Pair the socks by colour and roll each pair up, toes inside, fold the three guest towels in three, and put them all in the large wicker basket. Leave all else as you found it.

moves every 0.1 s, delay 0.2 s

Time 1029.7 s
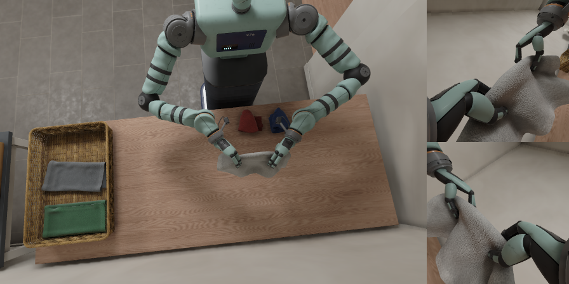C578 R516721278542569441540428444004t514532603i517549605m504549604e424731346 L550723279461570440538572558004t516466603i517450605m503450604e633710365

B500441500
B500437500
B500435500
B500433500
B500432500
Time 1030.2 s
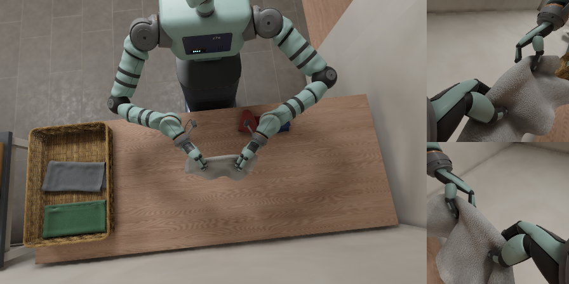C578 R483721275542569441540428444004t514532603i517549605m504549604e390731343 L516723276461570440538572558004t516466603i517450605m503450604e600710361

B500430500
B500429500
B500428500
B500427500
B500427500
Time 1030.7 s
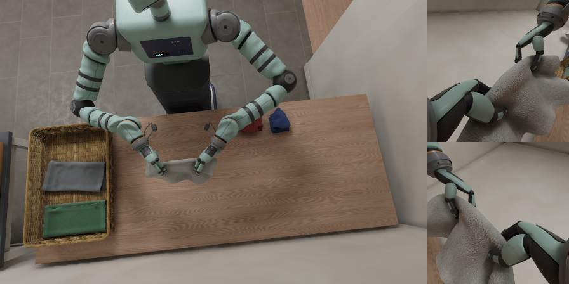C578 R444721271542569441540428444004t514532603i517549605m504549604e351731339 L477723272461570440538572558004t516466603i517450605m503450604e561710358

B500427500
B500427500
B500428500
B500430499
B501431500
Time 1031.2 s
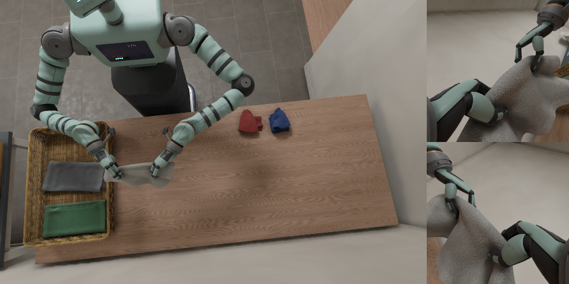C578 R403721267542569441540428444004t514532603i517549605m504549604e311731335 L436723268461570440538572558004t516466603i517450605m503450604e520710354

B501433500
B500435500
B500437500
B500439500
B500443500
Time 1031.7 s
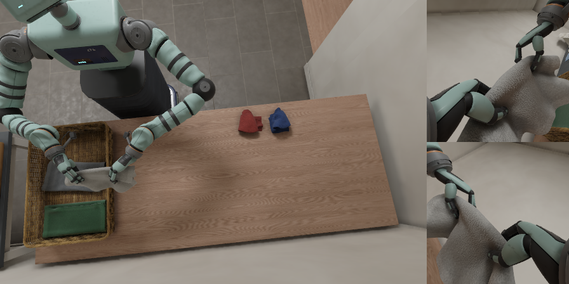C578 R366721263542569441540428444004t514532603i517549605m504549604e274731331 L399723264461570440538572558004t516466603i517450605m503450604e483710350

B500446500
B500449500
B500453500
B500457500
B500461500
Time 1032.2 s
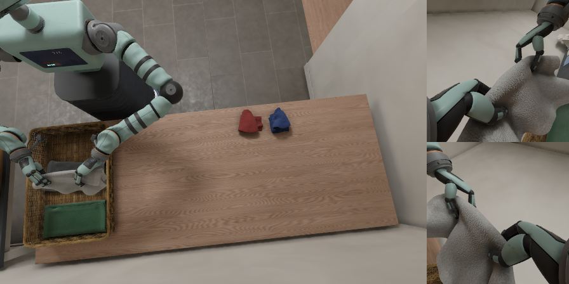C578 R336721260542569441540428444004t514532603i517549605m504549604e244731328 L369723261461570440538572558004t516466603i517450605m503450604e454710347

B500466500
B500470500
B500474500
B500479500
B500484500
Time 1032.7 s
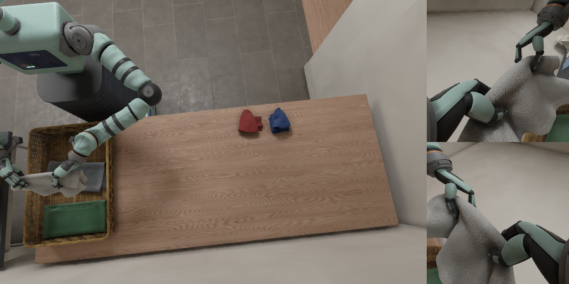C578 R318721258542569441540428444004t514532603i517549605m504549604e226731326 L351723259461570440538572558004t516466603i517450605m503450604e435710345

B500489500
B500494500
hold
hold
hold
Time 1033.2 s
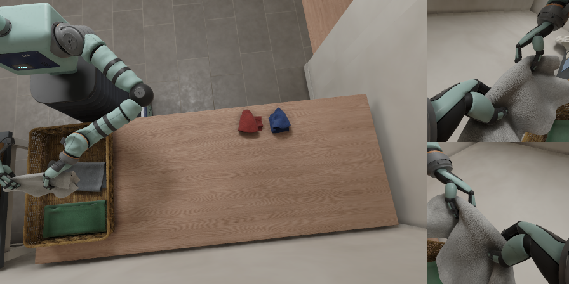C578 R312721258542569441540428444004t514532603i517549605m504549604e221731326 L345723259461570440538572558004t516466603i517450605m503450604e430710344

hold
hold
hold
Re494487495
Re487471490
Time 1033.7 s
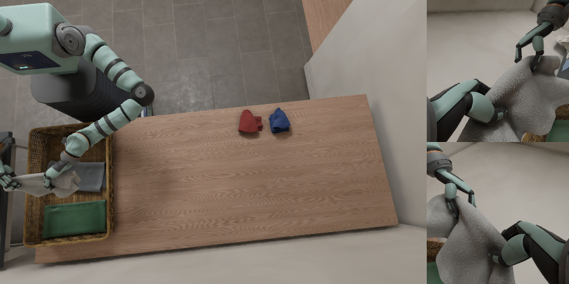C578 R313721258542569441540428444004t514532603i517549605m504549604e221731326 L346723259461570440538572558004t516466603i517450605m503450604e430710344

Re487464489
Re489462490
Re491463491
Re496474493
hold
